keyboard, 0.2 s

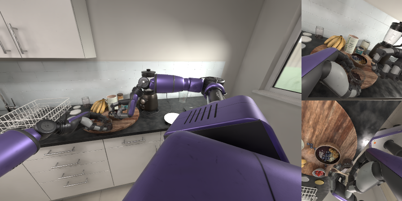R -296 402 663, -96 21 -16, 25 93 -27, 0, tips 30 71 195, 32 93 198, 12 79 110, -17 75 98, -39 74 89. L -355 498 643, 77 56 30, 36 0 -93, 74, tips 26 -30 218, 41 -131 220, 11 -129 219, -17 -75 98, -39 -74 89. Camera 569, 0 41 91, 100 -1 0

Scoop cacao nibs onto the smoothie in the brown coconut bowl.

R> d2 f8 w25 k1 e2 l1 thumb -1 -1 -1 L> x15
